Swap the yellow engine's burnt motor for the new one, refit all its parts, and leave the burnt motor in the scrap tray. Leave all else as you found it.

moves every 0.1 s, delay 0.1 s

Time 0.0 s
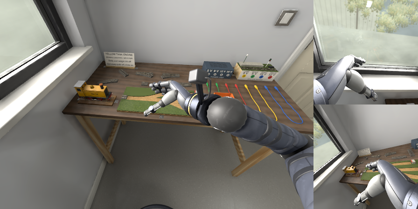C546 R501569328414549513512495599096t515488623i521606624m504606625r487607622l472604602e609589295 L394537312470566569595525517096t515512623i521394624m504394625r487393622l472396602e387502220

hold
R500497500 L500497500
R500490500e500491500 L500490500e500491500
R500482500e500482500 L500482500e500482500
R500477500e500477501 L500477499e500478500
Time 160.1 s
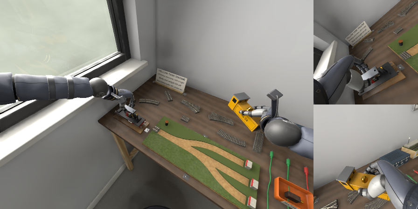C546 R605604346479564574596500527041t515514624i520570625m504570625r488571622l473570609e644562245 L469623367500600500444500417020t515471624i524436625m506436625r490457556l478458550e399541301

L501504499
L500505499
L500505500
L500504500
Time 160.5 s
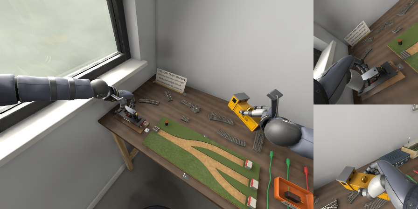C546 R605604346479564574596500527041t515514624i521570626m504570625r487570622l473570609e644562245 L469625367500600500443500418020t515471624i524436625m506436625r490457556l478458550e399542301

L500504500
L500505500
L500505499
L499504499e502498501
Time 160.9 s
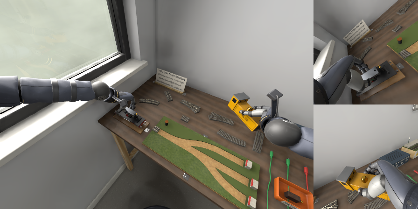C546 R605604346479564574596500527041t515514624i521570626m504570625r487570622l473570609e644562245 L469628367500600500444500417020t515471624i524436625m506436625r490457556l478458550e399544302

L499503500e503499502
Lt503477493m500512495
hold
hold
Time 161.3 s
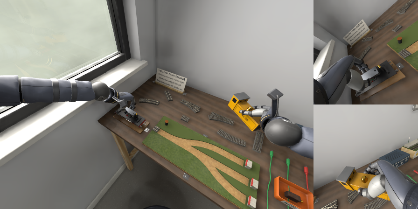C546 R605603346479564574596500527041t515514624i521570626m504570625r487570622l473570609e644562246 L469628367500600500444500417020t515471624i524436625m506436625r490457556l478458550e400543302

L500500500
hold
L500500500
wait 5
R488499501500498500500 L500501499t501483495i498508498m499508497
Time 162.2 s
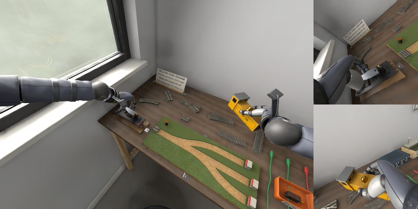C546 R605603346479564574596500527041t515514624i521570626m504570625r487570622l473570609e644562245 L469628367500600500444500417021t516472624i524436625m507436625r490457556l478458550e400543302

R474499502500496500500 L500503499t500495499i500502499m500502499
R462498503500494500500 Lt500501500i500499500m500499500
R454498504500492500500 Lt500502500i501498500m500498500
R450498505500491500500 Lt500503500i500497500m500497500
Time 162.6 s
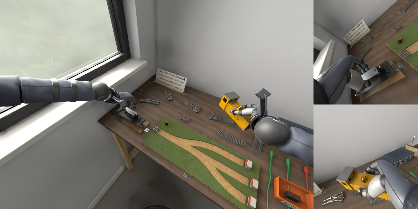C546 R592603347474564572594500534041t515514624i521570626m504570625r487570622l473570609e642572250 L469628367500600500444500417024t516473625i524435625m507435625r490457556l478458550e400543302

R449498505500492500500e478537531 L499499500t500504500i500496500m500496500
R449497504500492500500 L499487500t500509500i500491500m500491500r500501502l500501501
R450497504501491500500 L499474499501500500500t500507500r500502506l501502505
R450498504501491500500 L495469494504498499500r500502504l501503505
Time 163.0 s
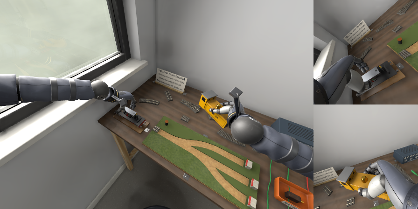C546 R569602348465564568589500545041t515514624i521570626m504570625r487570622l473570609e632589263 L469625367500600500444500417036t515479625i524428625m507428625r490457557l478459551e399542301

R450498504500492500500e469522532 L490471488507496497500r500502507l501502506
R449497504500492500500e468517532 L486477483510493495500
R449497504500491500500e467515529 L483483480513492494500r500501505l500500503
R450497504500491500500t499522496m500494498e465513527 L481486478514492493500r500500502
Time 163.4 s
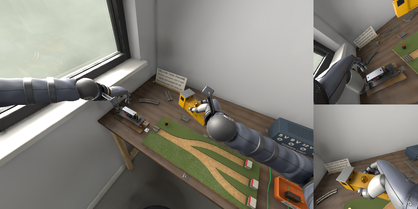C546 R546601350457564563582500557041t515514624i521570626m504570625r487570622l473570609e618599277 L464613362505599513451513414043t515482625i524425625m506425625r490460564l479461558e390540292

R451497505500492500500e465509526 L481486477514491493500l500500502
R451499507500492501500e464506525 L482486477514491493500r500500501
R451500508500491501500e465505522 L482487477515491494500
R451501510500492500500e464503521 L482487477515491494500
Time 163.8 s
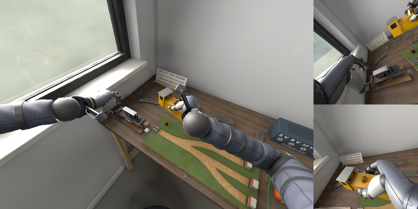C546 R524600352449564557574500567041t515514624i521570626m504570625r487570622l473570609e602603289 L456606352511593535465537414043t515482625i524424625m506425625r490460566l478461560e377549275

R451501512500493500500e462501519 L484487479514492494500
R452502513500494500500e463500517 L487490483511494495500
R453504515500494500500e464498515 L491493489507496496500
R453504517500494501500e464497514 L496497495504498498500
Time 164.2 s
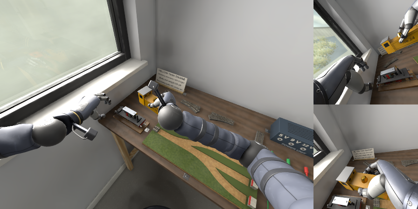C546 R502601358443565551567500574041t515514624i521570626m504570625r487570622l473570609e585604297 L450601345514583554479556420043t515482625i524424625m506425625r490460566l478461560e371555260

R453504518500494501500e465495512 L499500499501499500500
R453505517500494500500e465494510 L500500500
R455506517500494500500e466493508
R460516515500495501500e471497504
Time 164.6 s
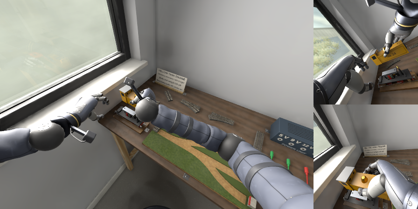C546 R480603365439565545560500580041t515514624i521570626m504570625r487570622l473570609e569602303 L449600344514582556480557420043t515482625i524424625m506425625r490460566l478461560e370555257

R468527512501496501500 L500500500
R483536507
R496540502500499500500
R502534500e503510492
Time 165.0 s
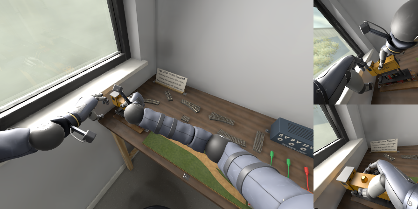C546 R468616369436564543555500583041t515514624i521570626m504570625r487570622l473570609e559603302 L449600344514582555480557420043t515482625i524424625m506425625r490460566l478461560e370555257

R502523499
R501511500
R501503500
hold
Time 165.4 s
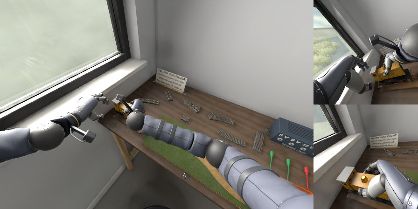C546 R468625369436564542555500583041t515514624i521570626m504570625r487570622l473570609e559606299 L449600344514582555480557420043t515482625i524424625m506425625r490460566l478461560e370555257

hold
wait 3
R500501499
R500503498
R500504499
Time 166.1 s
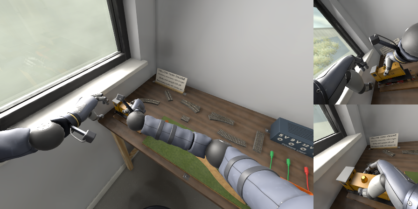C546 R468625369436564542555500583041t515514624i521570626m504570625r487570622l473570609e559607299 L449600344514582555480557420043t515482625i524424625m506425625r490460566l478461560e370555257

R500504500
R500505499
R500505499
R500504500
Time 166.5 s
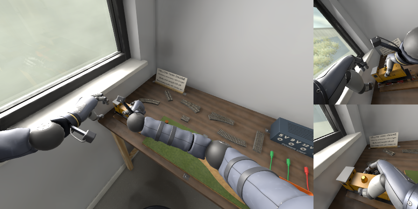C546 R468627369436564542555500583041t515514624i521570626m504570625r487570622l473570609e559607298 L449600344514582555480557420043t515482625i524424625m506425625r490460566l478461560e370555257

R500503500
R501503500
R501502500
R500501500
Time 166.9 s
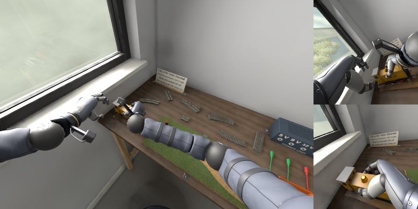C546 R468629369436564542555500583041t515514624i521570626m504570625r487570622l473570609e559608298 L449600344514582555480557420043t515482625i524424625m506425625r490460566l478461560e370555257

hold
hold
R500501500499501500500t499517498i500491498m500496499r501497499
Rt500506500i500497500m500499500r500499500
Rt500499500i500501500m500501500r500501500l500501500
